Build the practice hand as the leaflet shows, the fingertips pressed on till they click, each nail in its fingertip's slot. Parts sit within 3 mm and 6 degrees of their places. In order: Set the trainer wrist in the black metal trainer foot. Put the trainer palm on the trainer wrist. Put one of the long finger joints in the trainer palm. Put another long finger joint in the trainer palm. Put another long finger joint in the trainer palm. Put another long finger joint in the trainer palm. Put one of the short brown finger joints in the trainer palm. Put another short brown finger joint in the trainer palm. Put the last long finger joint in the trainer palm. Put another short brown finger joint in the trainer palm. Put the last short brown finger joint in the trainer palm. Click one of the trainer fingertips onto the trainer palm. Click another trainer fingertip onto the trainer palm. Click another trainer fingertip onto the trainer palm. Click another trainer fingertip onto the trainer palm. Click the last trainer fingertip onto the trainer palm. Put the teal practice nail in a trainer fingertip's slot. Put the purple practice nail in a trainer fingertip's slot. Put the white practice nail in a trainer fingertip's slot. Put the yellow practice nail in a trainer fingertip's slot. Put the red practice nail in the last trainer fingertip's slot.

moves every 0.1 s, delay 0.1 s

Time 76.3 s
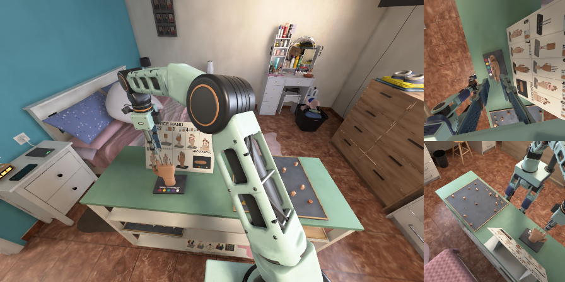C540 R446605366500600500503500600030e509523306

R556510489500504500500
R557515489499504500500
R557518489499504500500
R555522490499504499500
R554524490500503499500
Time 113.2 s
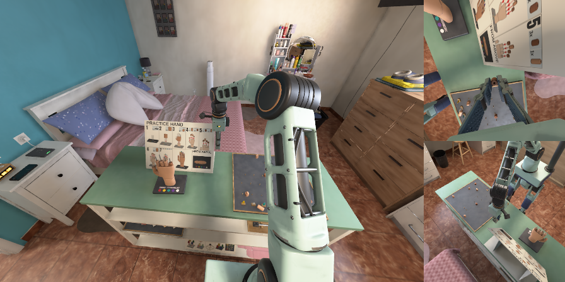C540 R500627396500600501500499600017e532529318

R451470482
R450470483
R449472482
R448473481
R446477480
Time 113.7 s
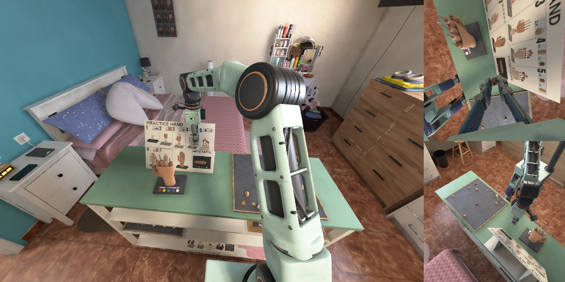C540 R473610386499600501500499600017e520526314

R445483479
R445490477
R446495476500500500500
R452501478
R459504481
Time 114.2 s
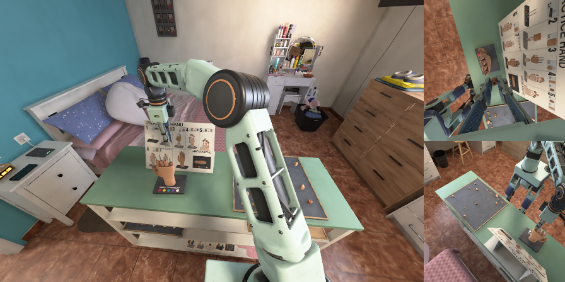C540 R441604372500600501501499600017e505530312

R472504487
R483502492
R492501496
hold
hold
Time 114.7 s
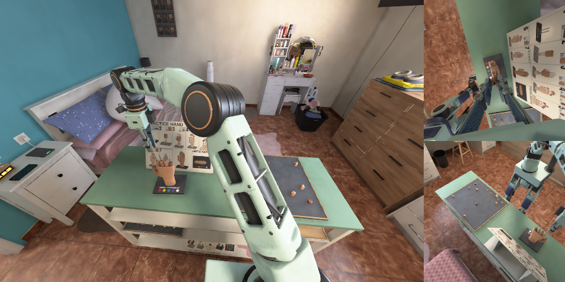C540 R432605368499600501501499600017e500532312

hold
hold
R501506500
R501512500
R501517500500499500500
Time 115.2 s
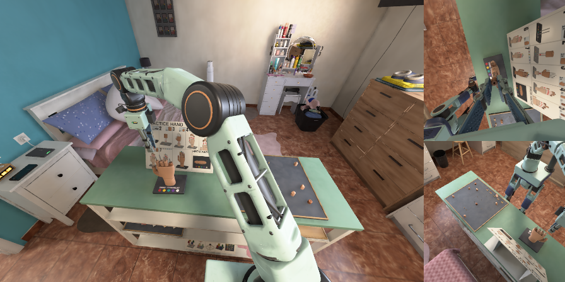C540 R432607368499600501501499600017e500532312

R501519500e504503505
R501516500
R500512500
R500510500
R500510500
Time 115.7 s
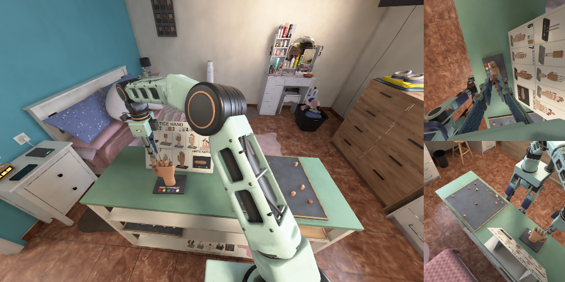C540 R432615368499600501500499600017e501534314

R500514500
R500516500
R500512501
R500507500
hold
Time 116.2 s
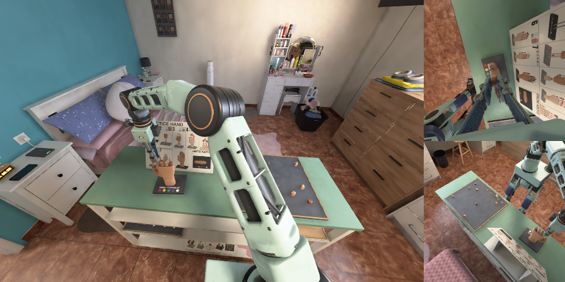C540 R432622368499600501500499600017e500535315

R500501500
hold
hold
R500501500500500500513
hold
hold
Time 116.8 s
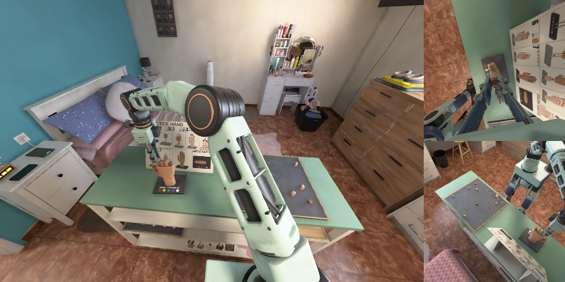C540 R432622368499600501500499600024e500535315

hold
R500495500
R500489500
R500479500
R500470500
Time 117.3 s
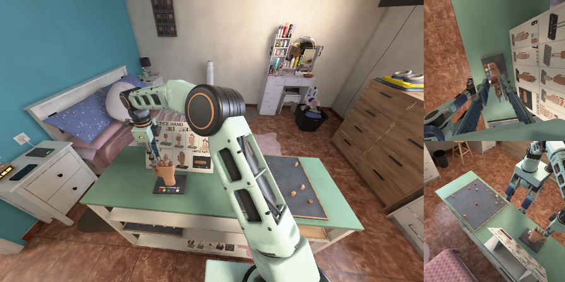C540 R432619368499600501500499600030e501534314

R502468500499500499500
R508474498499501499500
R520482495499503500500
R535489491500504500500
R547497488500505499500
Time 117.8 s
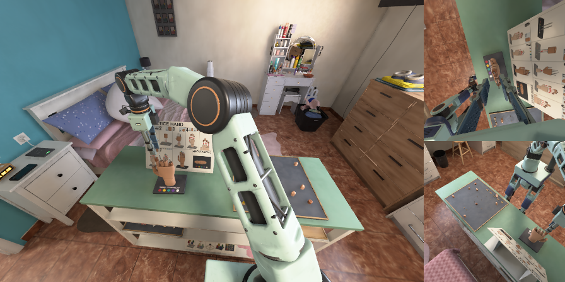C540 R439606366500600500503500600030e508526309

R554505486498507498500
R556512486497507496496
R557518486497507495500
R555522485497506494500
R554525485497506493500
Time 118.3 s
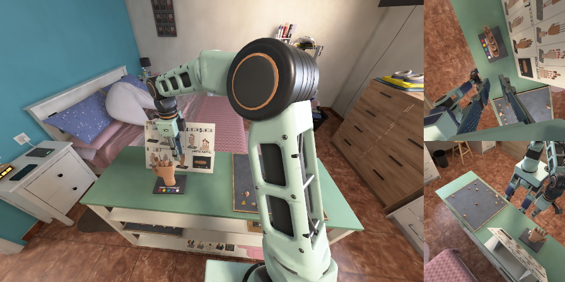C540 R469612359505600497515502599026e522515298

R552527486497506492500
R552527487497506492500
R552527486497506492500
R553527486497507492500
R552527486497506492500
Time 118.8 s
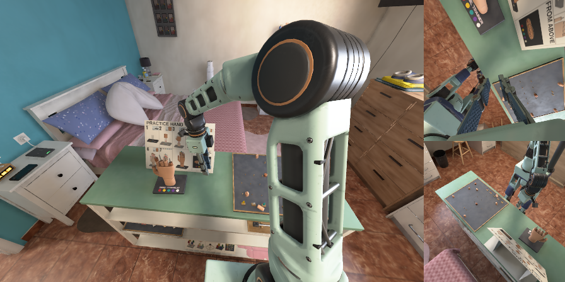C540 R498627351518598491527504596026e527513296

R552527486497506492500
R552528486498506492500
R552527486498506492500
R552527486498506491500
R552527487499505491500
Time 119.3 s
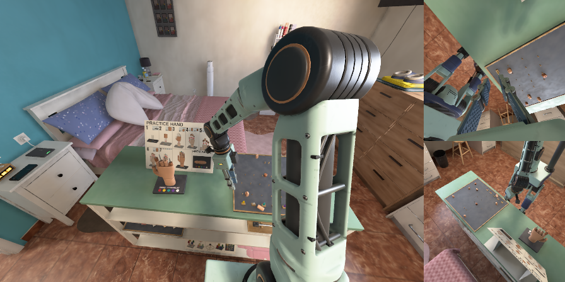C540 R527642344530594483539504592026e531515301

R549527487499505492500
R547527487499505493500
R538528490500504494500
R525528494500502495500
R514525496500501497500
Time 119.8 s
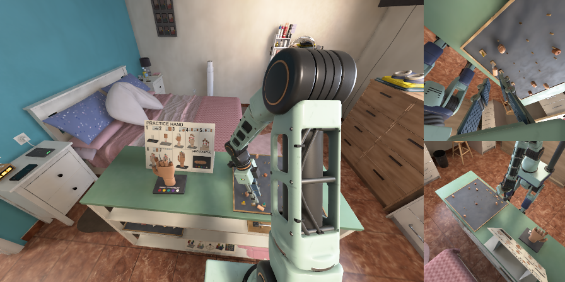C540 R552658338540589478548500588026e533522311

R505519499
R501512500
hold
hold
hold
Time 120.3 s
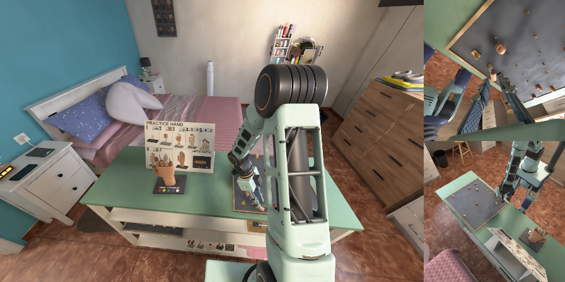C540 R554665337542588478548499588026e532526315

R500500500
hold
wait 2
R500505500500500499500
R500511500
R500514500
